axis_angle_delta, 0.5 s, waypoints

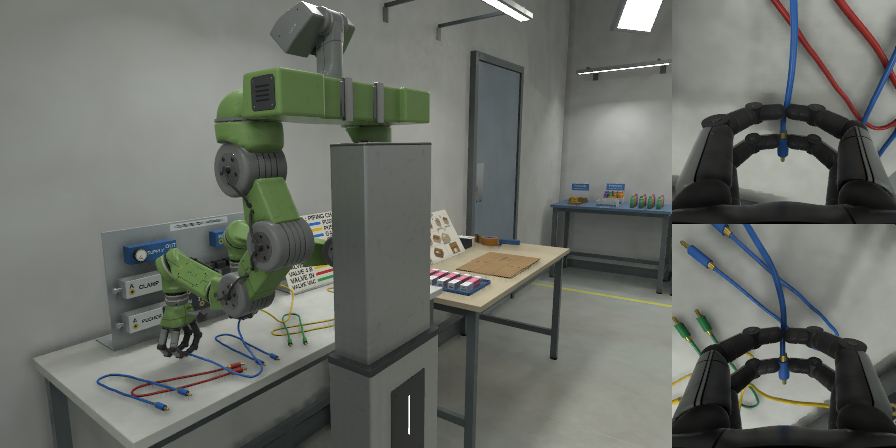R 409 -7 84, 0 0 -100, 81 59 0, 0, tips 19 -8 131, 18 7 131, -18 11 129, -18 -12 129. L 425 192 33, -1 -1 -100, -31 95 0, 0, tips 19 8 131, 18 -7 130, -18 -11 129, -18 11 129. Base. Camera -669 804 578, 64 -75 -16, -76 -65 -2

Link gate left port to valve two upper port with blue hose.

right position: 2.0 -3.3 4.0; rotation: 0.01 -0.01 1.00 12.2; thumb: -0.1 2.0 -1.7; index: 0.0 -3.1 -2.7; middle: 0.0 -2.8 -2.3; ring: 0.0 2.9 -2.3
left position: 1.7 -3.8 8.4; rotation: 0.00 -0.09 -1.00 3.7; thumb: 0.0 -2.1 -1.8; index: 0.0 2.9 -2.6; middle: 0.0 2.9 -2.2; ring: 0.0 -2.8 -2.2
base: 0.0 0.0 0.0
